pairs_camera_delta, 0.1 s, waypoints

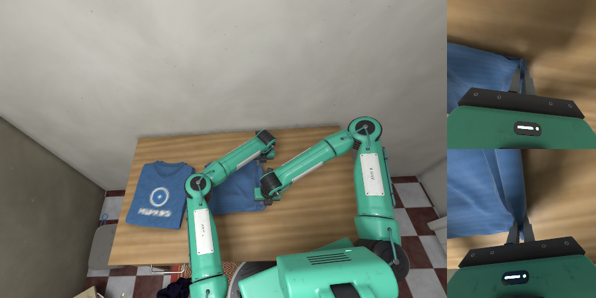R 190 248 1016, 1 54 84, 100 -2 0, 10. L 190 73 1131, 2 54 84, 100 -2 -1, 8. Base. Camera 1049, -8 -54 -84

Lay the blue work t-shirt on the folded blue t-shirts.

R: position x=-21 y=-21 z=-33 rotation rx=+0.3 ry=+2.8 rz=-1.9 grip=-4 | L: position x=-21 y=-21 z=-33 rotation rx=+0.3 ry=+2.4 rz=-1.5 grip=-3 | base forward=+0 left=+0 turn_left=+0.0
